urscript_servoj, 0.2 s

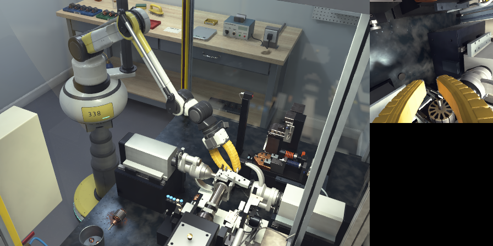R joints -32 60 138 -4 47 -97, 741 434 213, 61 32 -73, 52 53 67, 21. Torso joints 277. Camera 1570 -62 1145, -76 27 -60, 32 95 2
servoj([-0.5651, 1.0522, 2.4145, -0.0720, 0.8164, -1.6877])
rq_move(207)
set_torso([0.277])

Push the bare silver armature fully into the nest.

servoj([-0.5657, 1.0509, 2.4162, -0.0720, 0.8160, -1.6872])
rq_move(255)
